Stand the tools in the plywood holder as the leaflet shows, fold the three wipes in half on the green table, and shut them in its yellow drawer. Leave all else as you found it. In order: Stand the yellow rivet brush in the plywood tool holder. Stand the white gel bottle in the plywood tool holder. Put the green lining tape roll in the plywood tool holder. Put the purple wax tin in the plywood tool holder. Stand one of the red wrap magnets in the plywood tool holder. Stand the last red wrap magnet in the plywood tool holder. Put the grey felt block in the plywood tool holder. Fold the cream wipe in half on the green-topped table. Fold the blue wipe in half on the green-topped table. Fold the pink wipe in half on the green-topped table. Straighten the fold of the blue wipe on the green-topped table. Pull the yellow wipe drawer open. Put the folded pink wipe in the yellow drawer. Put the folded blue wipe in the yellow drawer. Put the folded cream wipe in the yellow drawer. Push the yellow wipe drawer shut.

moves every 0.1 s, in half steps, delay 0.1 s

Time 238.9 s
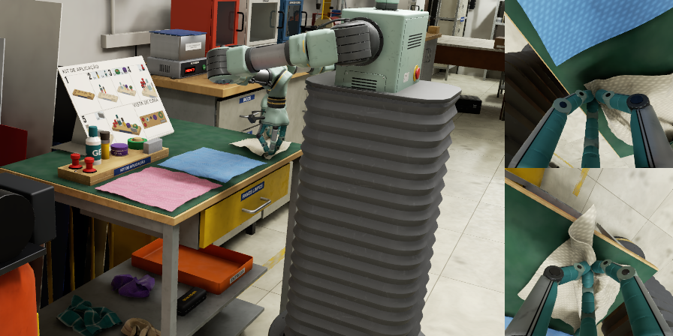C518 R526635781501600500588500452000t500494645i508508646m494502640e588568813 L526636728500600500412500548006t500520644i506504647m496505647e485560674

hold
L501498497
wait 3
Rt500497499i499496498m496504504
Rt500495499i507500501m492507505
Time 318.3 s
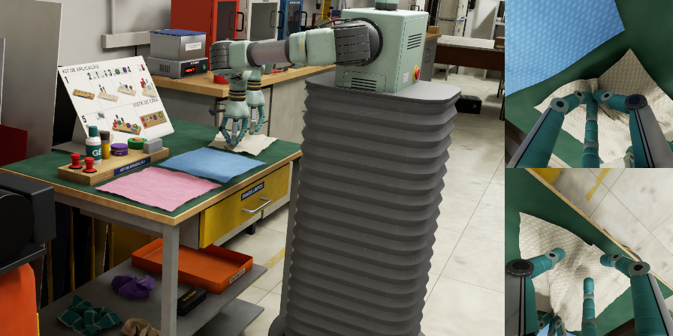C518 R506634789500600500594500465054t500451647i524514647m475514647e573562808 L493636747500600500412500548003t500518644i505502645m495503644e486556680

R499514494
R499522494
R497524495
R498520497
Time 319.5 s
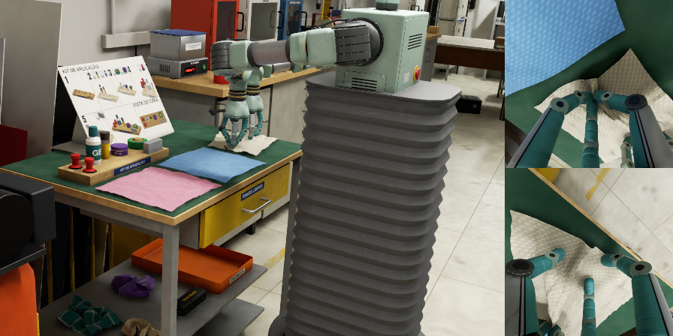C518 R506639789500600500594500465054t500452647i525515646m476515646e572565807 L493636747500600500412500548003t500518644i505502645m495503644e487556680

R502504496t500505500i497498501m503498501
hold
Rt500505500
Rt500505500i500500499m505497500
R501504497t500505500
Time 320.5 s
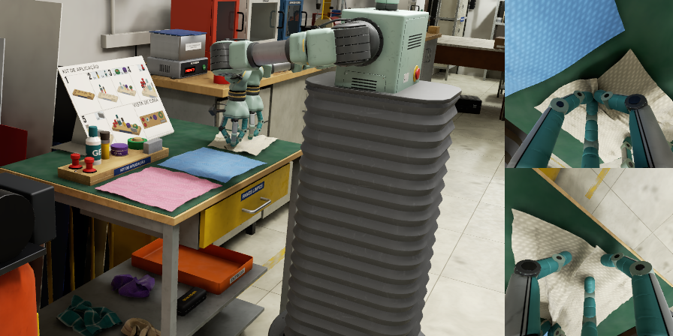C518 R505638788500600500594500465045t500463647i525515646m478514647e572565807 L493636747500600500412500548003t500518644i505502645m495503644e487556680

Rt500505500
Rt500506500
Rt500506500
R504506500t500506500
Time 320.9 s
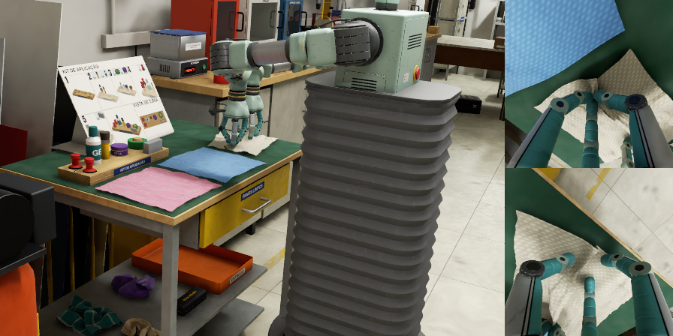C518 R505638788500600500594500465042t500468647i525515646m478514647e572565807 L493636747500600500412500548003t500518644i505502645m495503644e487556680

R504506500t500506498i495496498m505495498
Rt500513495i485490494m515490493
Rt500520491i477485488m523486487
R505502497t500519492i479487489m521488488
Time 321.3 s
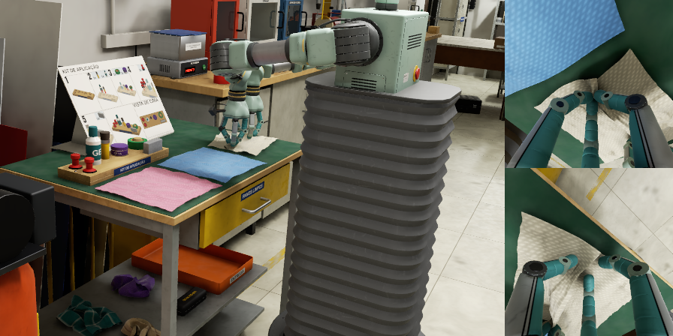C518 R505639789499600500594501465024t500475645i517510644m486508643e572565807 L493636747500600500412500548003t500518644i505502645m495503644e487556680

R502500496t500513495i486492492
R502498496i491495497m509496497
R501502497t500507498
R502504496t500508497i490495495m510495495
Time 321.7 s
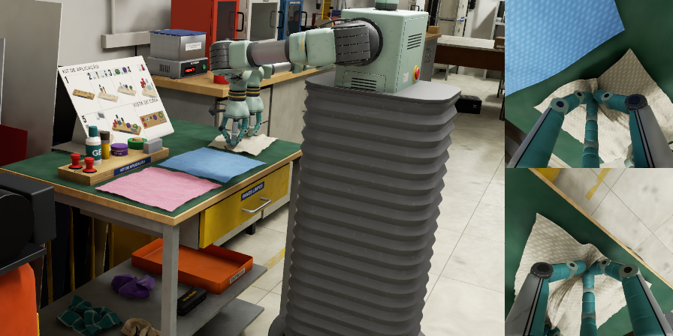C518 R506640789500600500594500465001t500486642i506503640m496501639e572565807 L493636747500600500412500548003t500518644i505502645m495503644e486556680

R502506496t500510496i489494494m512494493
Rt500512496i487494493m513494493
Rm513493493
Ri487493492m514493492
R504506495t500512494i486492491m514492491
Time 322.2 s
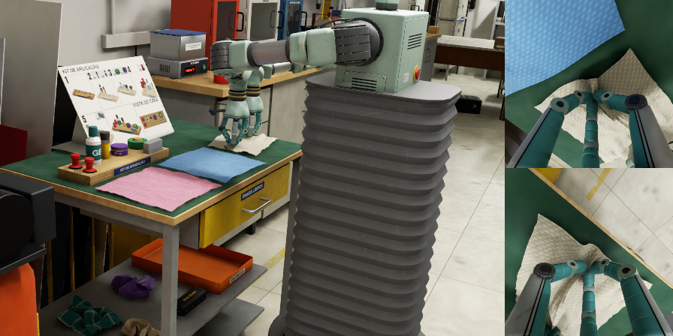C518 R505639789499600500594501465000t500488643i507504641m496502641e572565807 L493636747500600500412500548003t500518644i505502645m495503644e487556680

R504504495
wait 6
R502506496
hold
R502504496
Ri486491490
hold
hold
hold
hold
Rm515491490
hold
hold
hold
hold
hold
R502502496 L501494497
R502496496500502500500 L501490497
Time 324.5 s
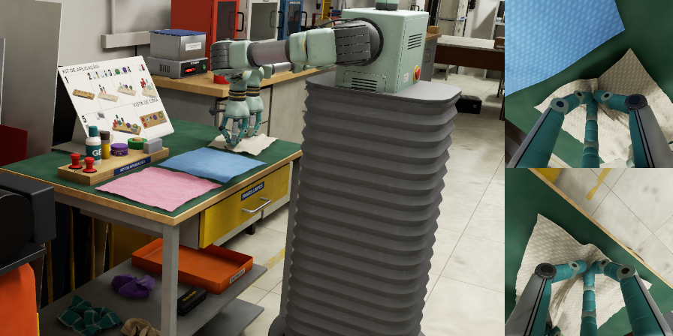C518 R506639789500600500594500465000t500488643i506504642m496502642e572565807 L493636747500600500412500548003t500518644i505502645m495503644e487556680

R502490496 L501484497
R502482496500504500500 L501480497
R502470496t500513494i485492490 L501472497
R502462496500504500500i485492490 L501468497
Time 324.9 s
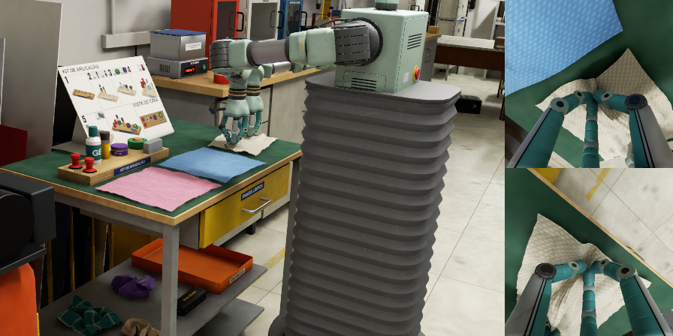C518 R506638789500600500593500464000t500488643i506503642m496502642e573564807 L493634747500600500412500548003t500518644i505502645m495503644e486554680

R504458495500504500500 L501464497
R504456495500506500500t500513493m516490488 L501462497
R504454495500506500500i484491489 L499460498
R506454494500506500500 L499460498
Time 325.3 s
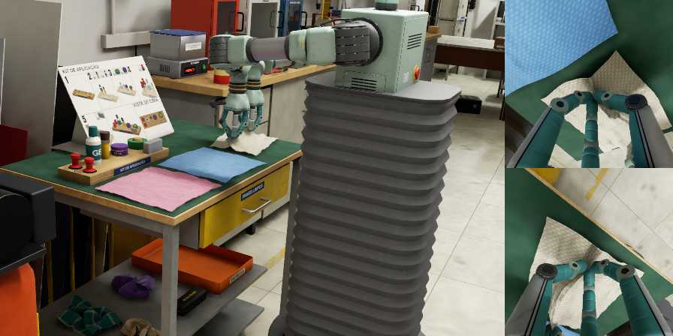C518 R506632788500600500592500461000t500488644i506504642m496503642e573560809 L493628747500600500412500548003t500518644i505502645m495503644e485550679

R509454495500506500500 L499458498
R510456494499506498500 L499458498
R510454494499506498500 L497458499
R511454491500506500500 L497458499
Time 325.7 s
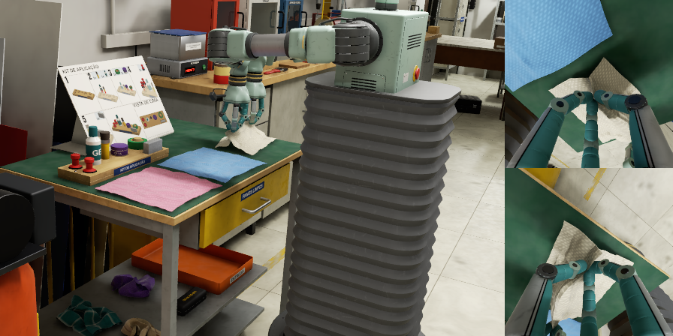C518 R507626788500600500591500458000t500488644i506504643m496503642e574557810 L493623747500600500412500548003t500518644i505502645m495503644e484547679

R511456491500506500500 L498460501
R511456491 L498460501
R512458493500504500500 L497462499
R512460493500504500500 L499464498
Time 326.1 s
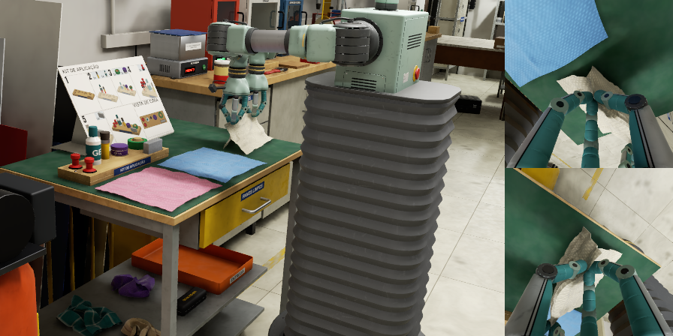C518 R509618787500600500590500456000t500488644i506504643m496503642e575554812 L492616748500600500412500548003t500518644i505502645m495503644e484542679

R510464494502506499500 L499468498
R508470493 L499472498
R506476494 L499478498
R504482495499502498500 L499482498
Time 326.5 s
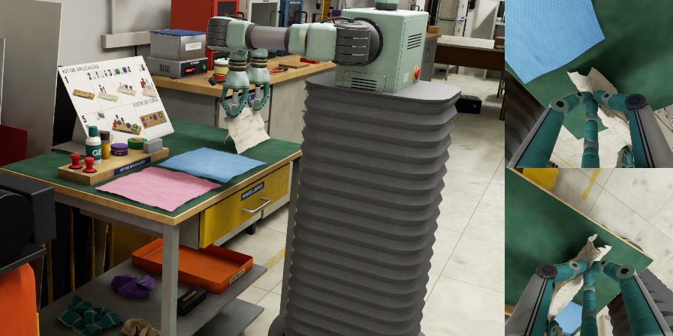C518 R510612786500600500588500453000t500488644i506504643m496503642e576550813 L492611748500600500412500548003t500518644i505502645m495503644e484538679

R502488496
hold
hold
hold
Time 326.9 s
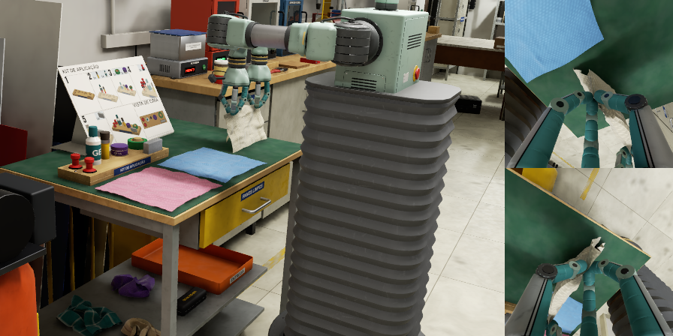C518 R511611786501600500588499452000t500488644i506504643m496503642e576549813 L492609748500600500412500548003t500518644i505502645m495503644e484537679

hold
R502496496501500502500
hold
hold
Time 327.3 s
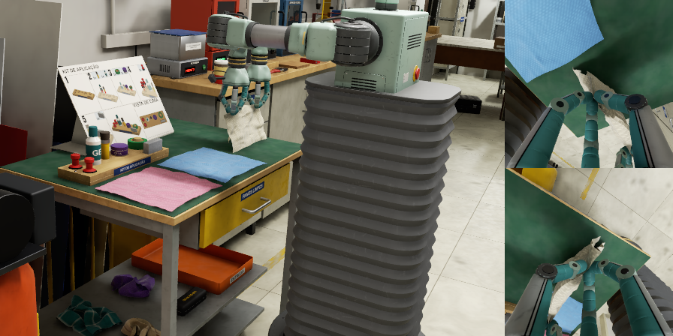C518 R511611786501600500588499452000t500488644i506504643m496503642e576549813 L492609748500600500412500548003t500518644i505502645m495503644e484537679

hold
R501498497
hold
hold
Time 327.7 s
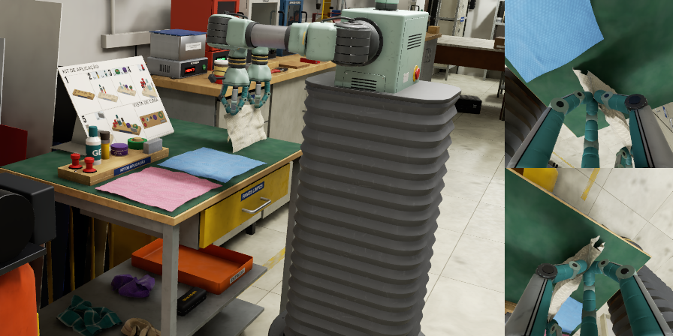C518 R511611786500600500588500452000t500488644i506504643m496503642e576549813 L492609748500600500412500548003t500518644i505502645m495503644e484537679

hold
hold
hold
hold
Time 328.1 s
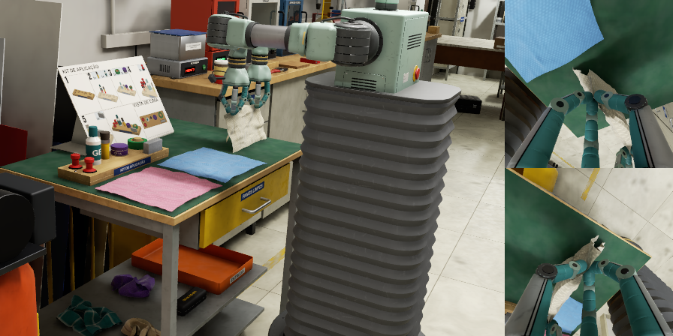C518 R511611786500600500588500452000t500488644i506504643m496503642e576549813 L492609748500600500412500548003t500518644i505502645m495503644e484537679

hold
R499494498 L499494498
R497490499 L497490499
R494484501 L494484501
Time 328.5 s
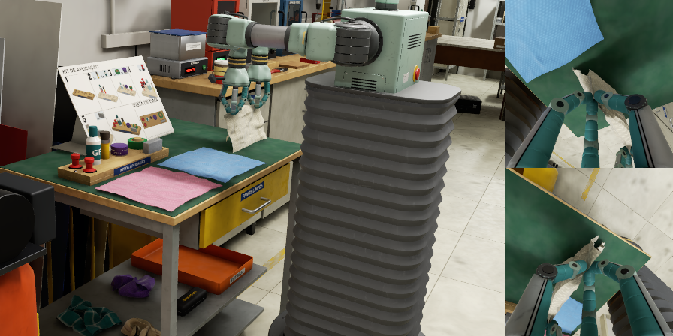C518 R511611786500600500588500452000t500488644i506504643m496503642e576549813 L491609748500600500412500548003t500518644i505502645m495503644e484537679

R492478502 L492482502
R489472504 L490478503
R489470504 L494478501
R499480498 L504488495503498501500
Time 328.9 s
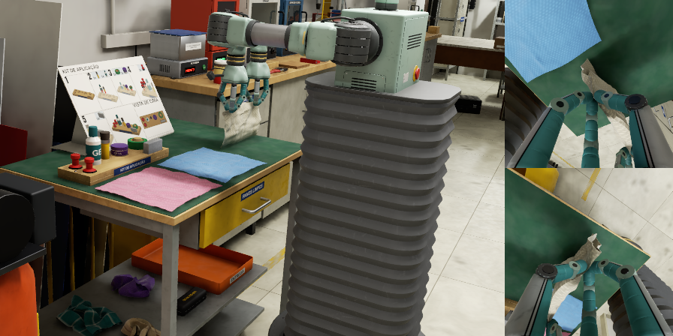C518 R509608787500600500588500452000t500488644i506504643m496503642e575547813 L490607749500600500412500548003t500518644i505502645m495503644e484536680

R511492491 L516504488
R523506487 L525518483
R528516484 L530524480500500500500
R529522483 L530524480
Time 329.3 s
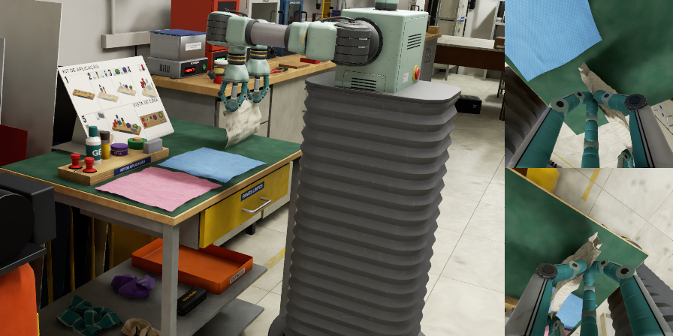C518 R510606786500600500588500452000t500488644i506504643m496503642e575546813 L492607748500600501412500547003t500518644i505502645m495503644e483536679

R530526480 L528524481
R530526480 L528524481
R531526482 L528526481
R529526483 L528526481
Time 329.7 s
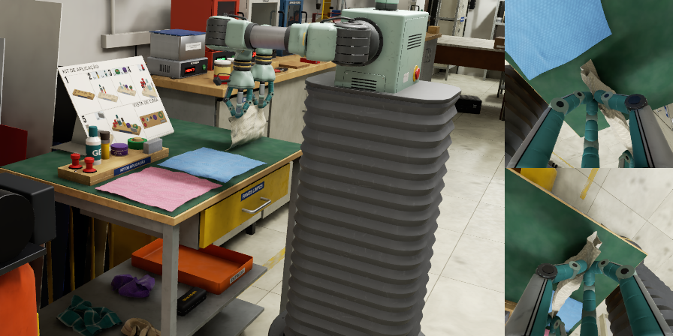C518 R515611784500600500588500452000t500488644i506504643m496503642e578549814 L496611746500600500412500547003t500518644i505502645m495503644e483539677

R529524483 L529526483
R528526481 L529526483
R529526483 L529524483
R530526480 L528526481
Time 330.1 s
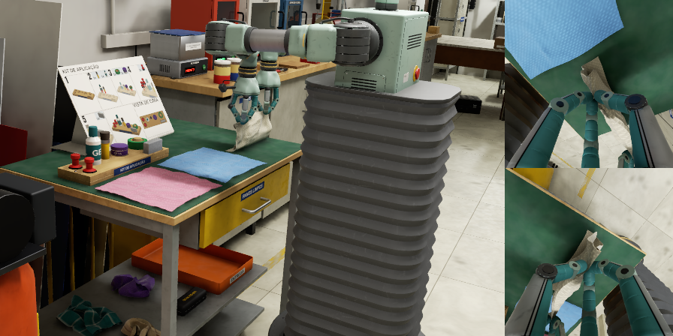C518 R520616781500600500588500453000t500488644i506504643m496503642e582554815 L502617743500600500412500547003t500518644i505502645m495503644e483543676

R530526480 L530524480
R530524480 L528524481
R529524483 L529524483
R529524483 L529526483
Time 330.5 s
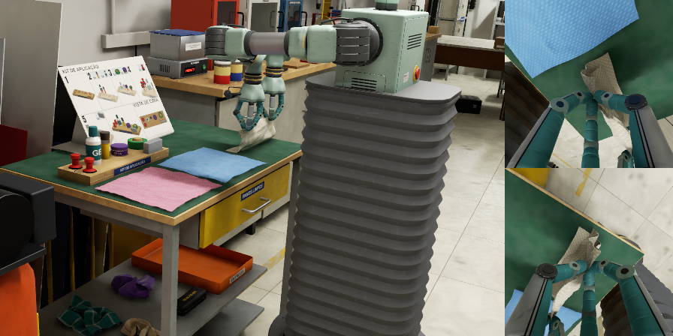C518 R525621778500600500588500453000t500488644i506504643m496503642e585557815 L506621740500600500412500547003t500518644i505502645m495503644e483546676

R529526483 L529526483
R528526481 L528526481
R528526481 L528524481
R528524481 L528524481
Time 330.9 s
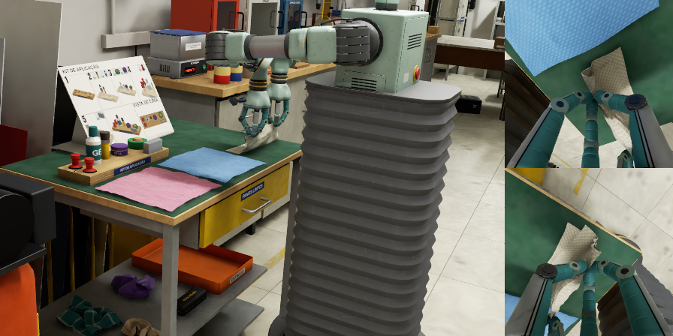C518 R529625776500600500588500452000t500488644i506504643m496503642e587559816 L510625738500600500412500547003t500518644i505502645m495503644e483549676

R531524482 L528522481
R531524482 L531524482
R533524481 L531522482
R533522481 L533522481
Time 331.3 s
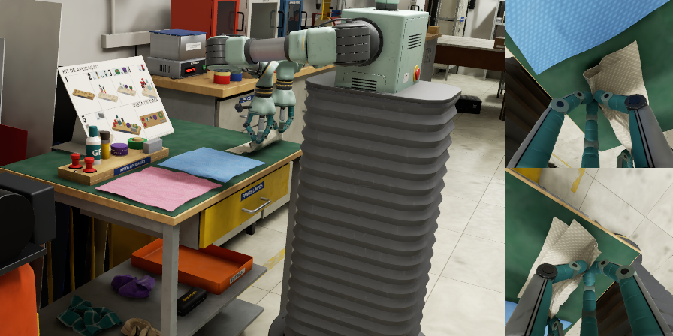C518 R534630773500600500588500452000t500488644i506504643m496503642e590563816 L516630735500600500412500547003t500518644i505502645m495503644e484554675

R533520481 L530520480
R530518480 L532520479
R528516481 L528516481
R525514483 L526514485
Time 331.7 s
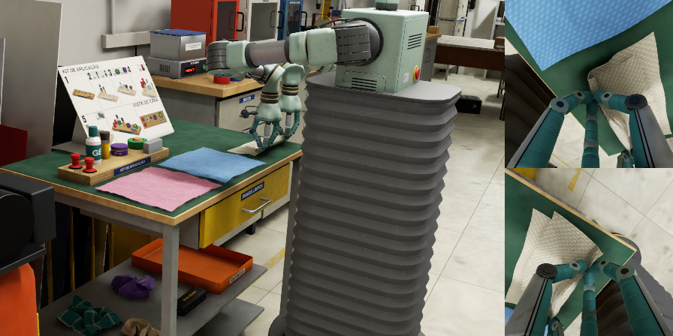C518 R539633771500600500588500453000t500488644i506504643m496503642e592565815 L520634733500600500412500547003t500518644i505502645m495503644e484556675

R523512487 L523512487
R519510489 L517510490
R516506491 L513506490
R508502493
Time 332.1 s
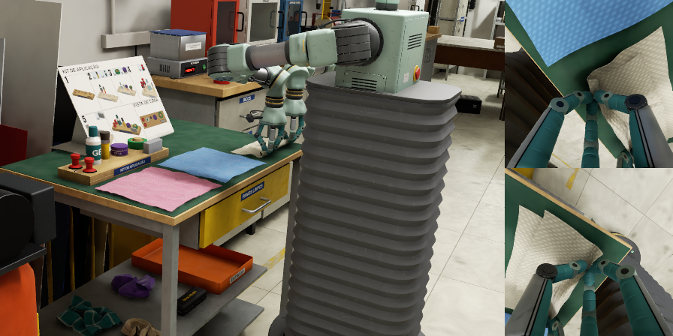C518 R543636769500600500588500452000t500488644i506504643m496503642e594567815 L524636731500600500412500547003t500518644i505502645m495503644e485559676

hold
hold
R501498497 L501498497
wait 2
L501500497
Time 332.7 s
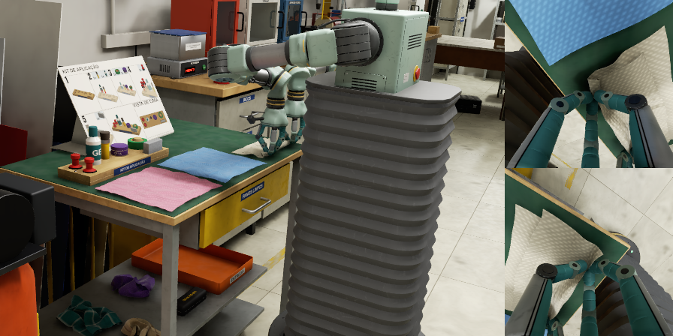C518 R544637768500600500588500452000t500488644i506504643m496503642e595567815 L525637730500600500412500547003t500518644i505502645m495503644e485559675

R501500497 L501502497
R501502497 L501504497
R501504497 L501504497
R501504497 L501504497
R501504497 L502504499
